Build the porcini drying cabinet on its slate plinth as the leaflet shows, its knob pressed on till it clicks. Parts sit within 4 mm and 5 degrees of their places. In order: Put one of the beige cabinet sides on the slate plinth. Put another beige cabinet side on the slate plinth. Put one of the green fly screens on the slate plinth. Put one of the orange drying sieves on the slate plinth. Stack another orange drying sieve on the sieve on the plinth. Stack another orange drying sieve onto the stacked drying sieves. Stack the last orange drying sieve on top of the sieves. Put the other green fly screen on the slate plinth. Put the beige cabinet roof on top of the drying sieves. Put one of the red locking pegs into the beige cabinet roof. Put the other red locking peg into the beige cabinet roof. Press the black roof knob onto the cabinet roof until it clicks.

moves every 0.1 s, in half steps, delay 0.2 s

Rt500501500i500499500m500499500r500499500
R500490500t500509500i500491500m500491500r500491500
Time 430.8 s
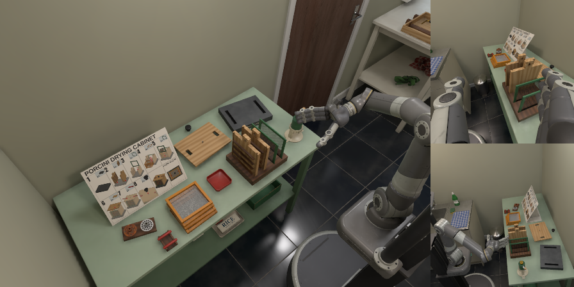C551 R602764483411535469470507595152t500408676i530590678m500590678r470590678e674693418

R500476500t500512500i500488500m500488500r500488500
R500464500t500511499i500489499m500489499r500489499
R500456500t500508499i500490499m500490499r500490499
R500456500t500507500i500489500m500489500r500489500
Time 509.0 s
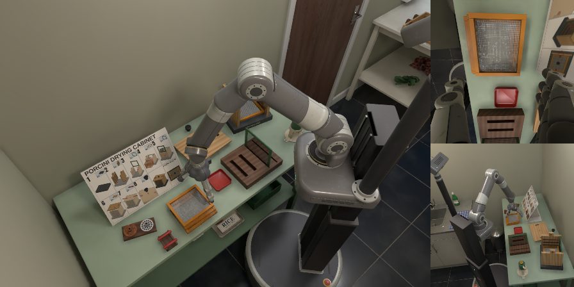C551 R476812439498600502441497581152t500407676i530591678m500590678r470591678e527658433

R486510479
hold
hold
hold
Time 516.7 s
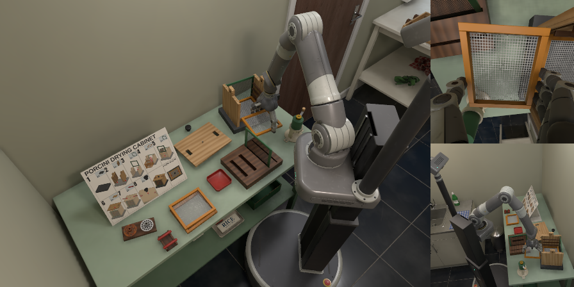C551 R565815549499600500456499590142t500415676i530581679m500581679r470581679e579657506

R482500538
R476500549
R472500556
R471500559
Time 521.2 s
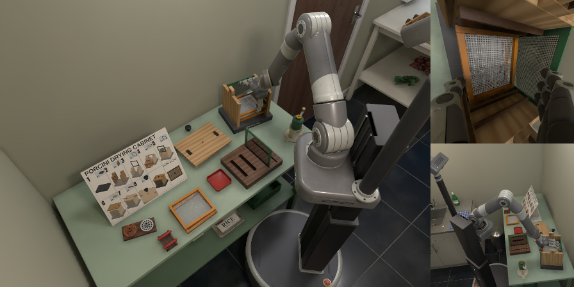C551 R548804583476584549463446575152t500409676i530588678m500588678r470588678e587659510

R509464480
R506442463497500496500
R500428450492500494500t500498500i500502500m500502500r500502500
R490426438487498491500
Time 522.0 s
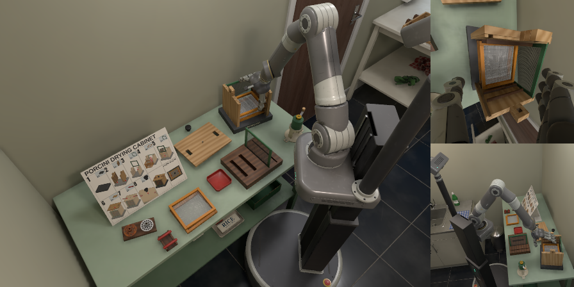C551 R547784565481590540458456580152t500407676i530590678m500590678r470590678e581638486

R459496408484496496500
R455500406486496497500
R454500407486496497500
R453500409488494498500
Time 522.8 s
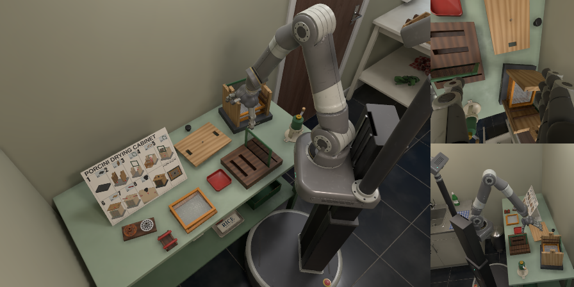C551 R528781524484597520451475584152t500407676i530590678m500590678r470590678e571631465

R448502411493496501500
R447504413494496499500
R447508413494496499500
R447516413494496499500
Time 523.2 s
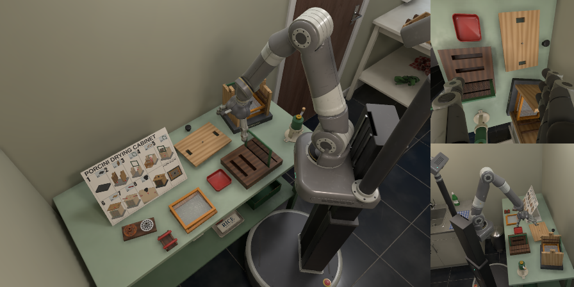C551 R518781506484598514449480584152t500407676i530590678m500590678r470590678e568631459

R448522415494496499500
R447528417495494497500
R449534418495496497500
R450540419496496495500
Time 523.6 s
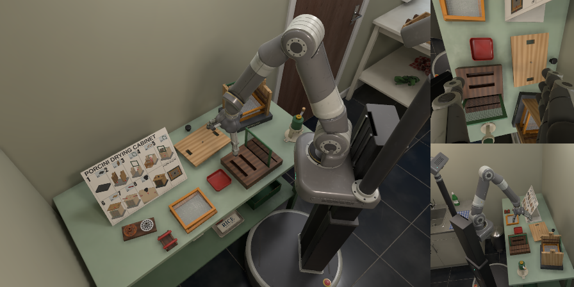C551 R505785484486599509446484583152t500407676i530590678m500590678r470590678e558633450

R450544421496496495500
R451548422496496495500
R452550424496496495500
R452550424498496495500
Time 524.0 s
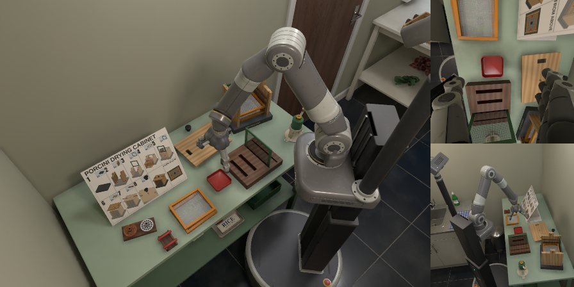C551 R495793468489599506443489582152t500407676i530590678m500590678r470590678e548639444

R452550424498496495500
R452550424496496495500
R452548424496496495500
R453548427497496496500
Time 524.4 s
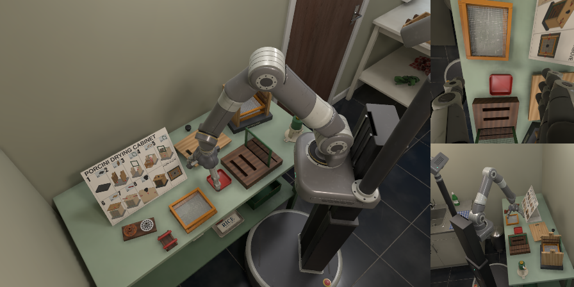C551 R485805451494600504441493580152t500407676i530590678m500590678r470590678e535649435

R456546431497496496500
R467536444
R477524463498498499500
R489510483
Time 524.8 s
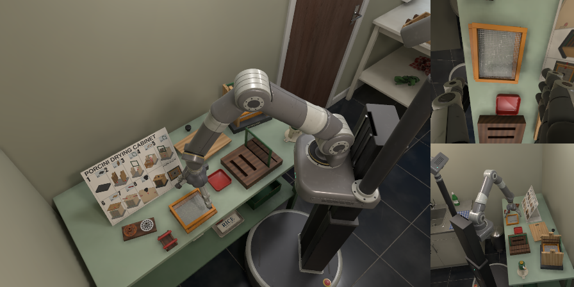C551 R475815435498600502438497579152t500407676i530590678m500590678r470590678e525661426

R496502495
hold
hold
R502500501
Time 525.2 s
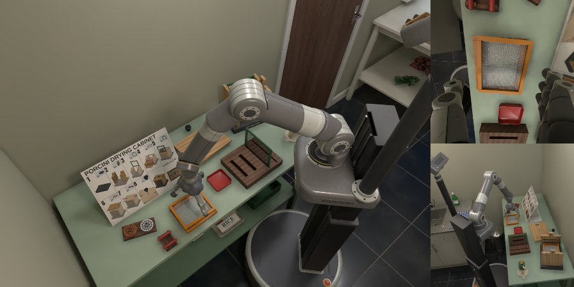C551 R471819429499600501437498578152t500407676i530590678m500590678r470590678e523665423

R502502501500502500500
R501516503500504500500
R498534504500506500500
R500546504500506500500
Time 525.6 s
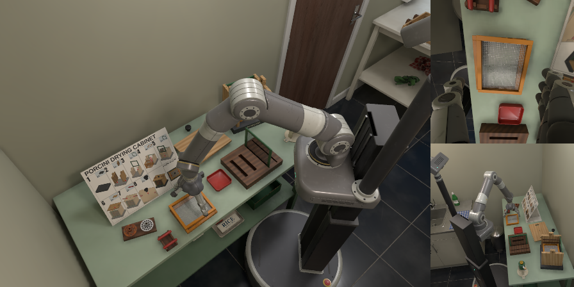C551 R472819429499600501438498579152t500407676i530590678m500590678r470590678e522666423

R501550503
R502546501
R502540501500500500500
R500534500
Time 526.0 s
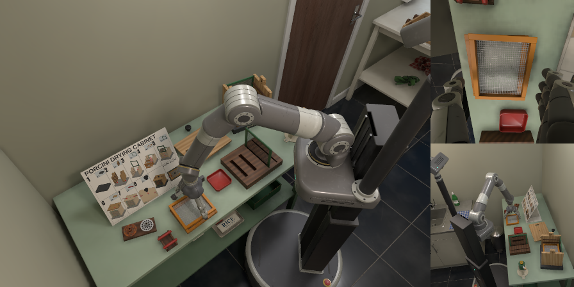C551 R472830430499600501441498581152t500407676i530590678m500590678r470590678e517674424

R500526500
R503514499
R500504500
hold
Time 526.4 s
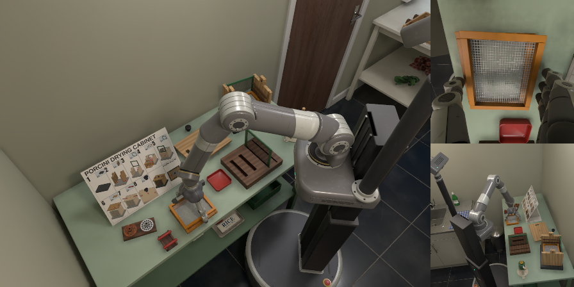C551 R472836430499600501441499581152t500407676i530590678m500590678r470590678e515678424

R500500500
Rt500505500i500496499m500495500r500495500
Rt500513500i500488499m500487500r500487500
Ri500489500
Rt500511500i500488500m500488500r500488500
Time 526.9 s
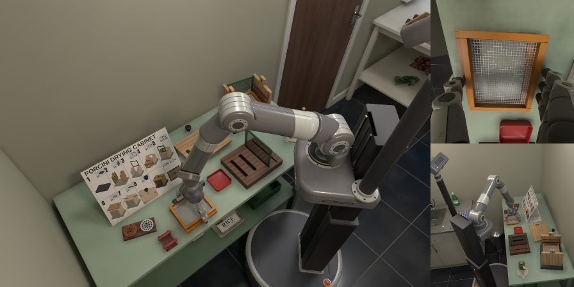C551 R472837430499600501441499581152t500408676i530589678m500589678r470589678e515678424

Rt500503502i500498501m500499501r500499501
Rt500514506i500494503m500494503r500494503
Rt500526508i500490504m500490504r500490504
Rt500529506i500487503m500487503r500487503
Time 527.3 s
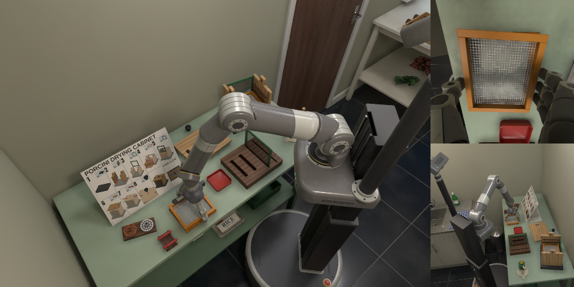C551 R472837430499600501441498581145t500412675i530581678m500581678r470580678e515678424

R499498502t500529505i500485503m500485503r500485503
R499484502
R500468500
R501458498
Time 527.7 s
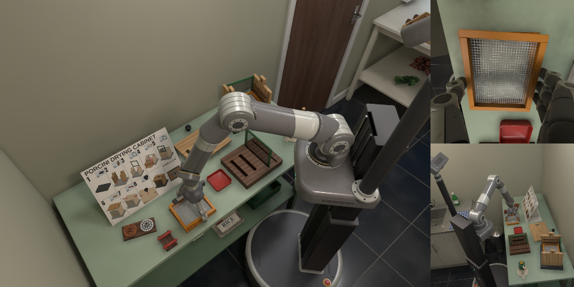C551 R472836430499600501441499581142t500415677i530581679m500581679r470580678e516677424

R502460501
R500476500
hold
R500500500
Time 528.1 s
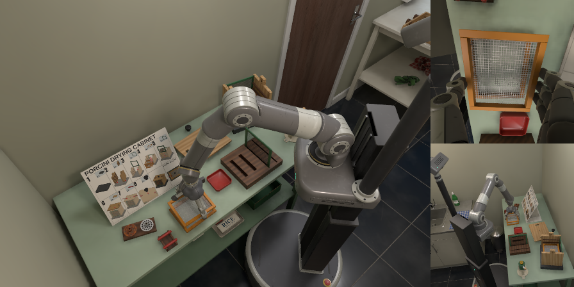C551 R472828430499600501441498581142t500415677i530581679m500581679r470580678e518672424

hold
R503496504
R517484511
R532466522499500502500
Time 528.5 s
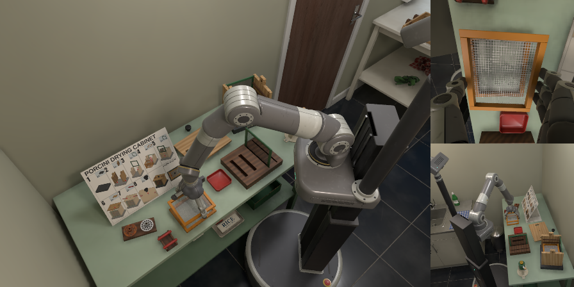C551 R472828430499600501441498581142t500415677i530581679m500581679r470580678e519671424

R549448535
R560438544501502503500
R566432547501502503500
R568432548501500503500
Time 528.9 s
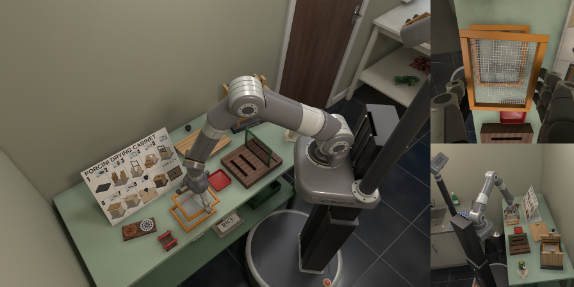C551 R478821435498600501441498581142t500415677i530581679m500581679r470580678e523663428

R568432548501500503500
R569432549
R570438551499502502500
R571444554
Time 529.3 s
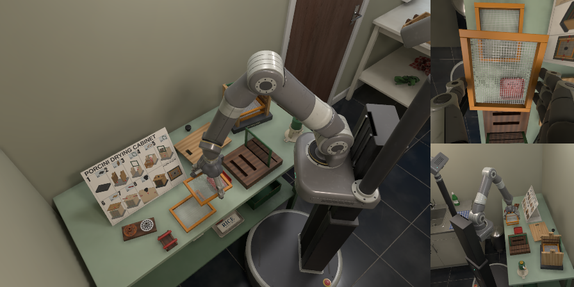C551 R495803447494600502441495581142t500415677i530581679m500581679r470580678e542643436

R573452559
R575462563501502498500
R577472568500504496500
R578480571498504495500
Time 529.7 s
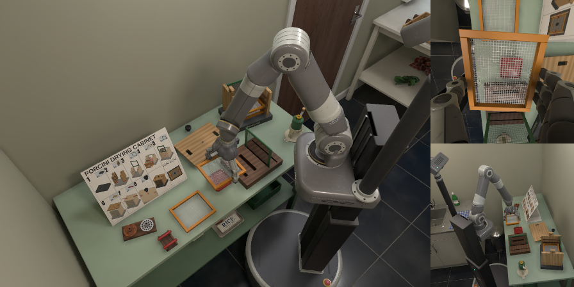C551 R509793458493600501442495581142t500415677i530581679m500581679r470580678e554635443

R577490573498506495500
R575496576500506496500
R571498579500504496500
R567500582500504496500
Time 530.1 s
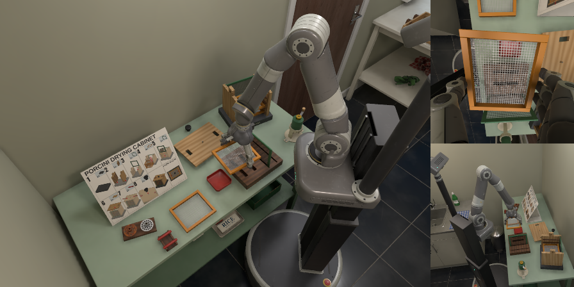C551 R528788475495600500445497584142t500415677i530581679m500581679r470580678e567630452

R564500584500506496500
R560500587500506496500e518506546
R555500591502506496500
R551500595501506498500
